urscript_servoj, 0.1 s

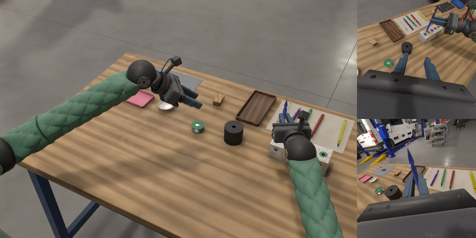R joints 31 45 -30 91 -134 20 6, 979 -385 178, 92 33 -19, 34 -94 0, 11. L joints 54 20 -51 96 -123 62 -2, 886 -107 257, 41 -67 -62, -85 -53 0, 42. Torso joints 795. Camera -97 -433 1077, 70 28 -66, 34 -94 -4
servoj([0.5476, 0.7790, -0.5276, 1.5842, -2.3348, 0.3415, 0.0994]) # right
rq_move(230) # right
servoj([0.9461, 0.3546, -0.8898, 1.6695, -2.1389, 1.0799, -0.0378]) # left
rq_move(158) # left
set_torso([0.795])

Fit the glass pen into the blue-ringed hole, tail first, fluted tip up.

servoj([0.5465, 0.7760, -0.5301, 1.5783, -2.3338, 0.3357, 0.0951]) # right
rq_move(238) # right
